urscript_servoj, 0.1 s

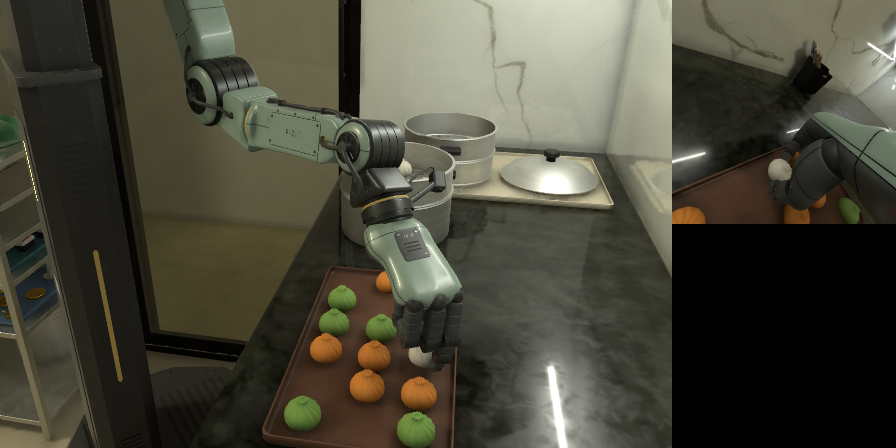R joints 80 20 74 -13 -58 21, 177 -643 853, 0 -3 -100, -13 -99 3, 17, tips 20 31 149, 20 82 150, 8 53 83, -13 49 74. Torso joints 740. Base. Camera -247 -1131 1336, 46 77 -44, 86 -52 0
servoj([1.3887, 0.3571, 1.3002, -0.2276, -1.0184, 0.3711])
rq_move(216)
set_thumb([0.020, 0.031, 0.149])
set_index([0.020, 0.082, 0.150])
set_middle([0.008, 0.053, 0.083])
set_ring([-0.013, 0.049, 0.074])
set_torso([0.740])
set_base([0.000, 0.000, 0.0000])

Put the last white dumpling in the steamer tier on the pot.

servoj([1.3701, 0.3400, 1.4259, -0.2261, -1.1293, 0.3633])
rq_move(250)
set_thumb([0.021, 0.039, 0.147])
set_index([0.021, 0.074, 0.148])
set_middle([0.008, 0.053, 0.079])
set_ring([-0.013, 0.049, 0.072])
set_base([0.000, 0.000, -0.0004])
